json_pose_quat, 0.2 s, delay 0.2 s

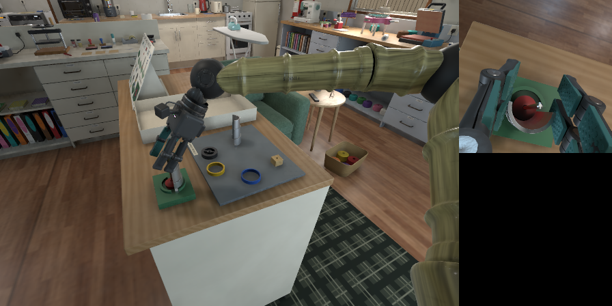R 592 52 120, -9 58 -81, 98 18 2, 46. Camera 110 -18 476, 78 -17 -60, -22 -98 0
{"arm": {"position": [0.592, 0.052, 0.120], "rotation": [0.232, -0.607, -0.732, -0.204], "gripper": 0.046}}

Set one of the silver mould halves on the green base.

{"arm": {"rotation": [0.235, -0.608, -0.731, -0.203], "gripper": 0.059}}
